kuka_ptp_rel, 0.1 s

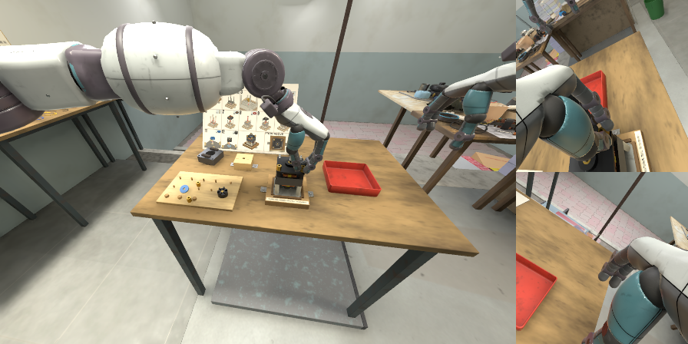R joints -13 105 64 108 83 -71 37, 726 -449 219, -1 0 -100, 100 -5 -1, 90, tips 22 3 153, 34 113 155, 9 113 154. L joints 141 34 -95 109 105 -52 -4, 659 -87 141, 1 0 -100, -21 98 0, 0, tips 21 -48 153, 34 -68 155, 9 -66 155. Torso joints 277. Base. Head 4 38. Camera 265 6 418, 79 6 -61, 7 -100 0

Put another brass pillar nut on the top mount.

R: PTP_REL {A1 -0.19, A2 -0.07, A3 -0.12, A4 0.10, A5 -0.14, A6 0.18, A7 0.08}
R: GRIP(90.2)
L: PTP_REL {A1 -1.97, A2 -1.07, A3 1.70, A4 -2.70, A5 4.51, A6 -3.48, A7 -10.47}
SET_torso({t1 2.3})
